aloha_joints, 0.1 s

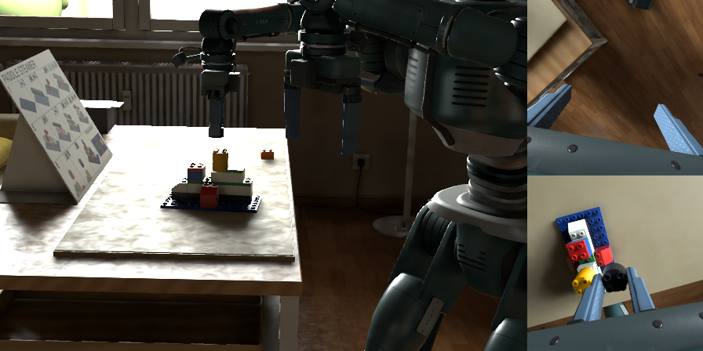R joints 75 111 -73 124 -84 89 58, 260 -471 158, 1 0 -100, -69 -72 0, 30. L joints 101 23 -81 93 -79 102 -107, 444 56 255, 0 0 -100, 0 100 0, 110. Torso joints 383. Base. Camera 1256 978 520, -59 -77 -25, -79 61 2
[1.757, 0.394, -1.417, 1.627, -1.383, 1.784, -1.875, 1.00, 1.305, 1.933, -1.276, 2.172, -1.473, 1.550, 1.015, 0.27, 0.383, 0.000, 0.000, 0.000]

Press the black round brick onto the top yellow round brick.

[1.757, 0.394, -1.417, 1.628, -1.383, 1.783, -1.874, 1.00, 1.300, 1.816, -1.208, 2.218, -1.456, 1.601, 1.118, 0.00, 0.383, 0.000, 0.000, 0.000]
